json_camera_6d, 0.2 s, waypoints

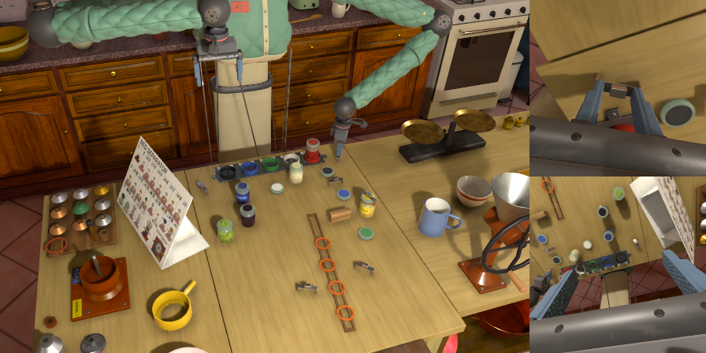R -134 -287 1446, 0 76 65, -98 14 -16, 110. L 314 -110 2061, 0 76 65, -24 63 -74, 36. Base. Camera 1297, 0 -76 -65
{"right": {"position": [-0.134, -0.287, 1.446], "rotation": [0.217, 0.634, -0.742, -0.976, 0.142, -0.164], "gripper": 0.110}, "left": {"position": [0.314, -0.110, 2.061], "rotation": [0.970, 0.154, -0.186, -0.242, 0.630, -0.738], "gripper": 0.036}, "base": [0.000, 0.000, 0.000]}

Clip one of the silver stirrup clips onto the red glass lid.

{"right": {"position": [-0.134, -0.287, 1.446], "rotation": [0.217, 0.633, -0.743, -0.976, 0.143, -0.164], "gripper": 0.110}, "left": {"position": [0.314, -0.108, 2.064], "rotation": [0.971, 0.154, -0.184, -0.240, 0.630, -0.738], "gripper": 0.000}, "base": [0.000, 0.000, 0.000]}
